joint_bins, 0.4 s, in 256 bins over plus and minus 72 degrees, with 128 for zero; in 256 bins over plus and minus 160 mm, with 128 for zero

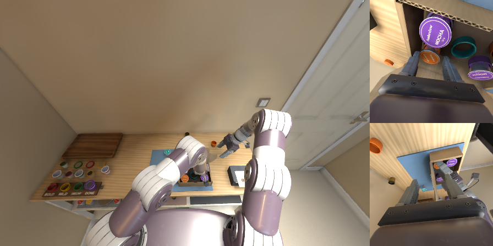R joints 19 51 0 95 -145 -50 44, 486 -232 219, -1 46 -89, -100 -2 0, 66. L joints -43 63 13 92 35 -18 11, 447 -124 67, 44 -18 -88, -2 98 -21, 58. Torso joints 883. Base. Camera 26 -3 904, 72 0 -69, 0 -100 0

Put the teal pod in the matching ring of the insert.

128 128 128 128 128 128 128 179 127 110 128 144 132 129 124 157 128 128 128 128
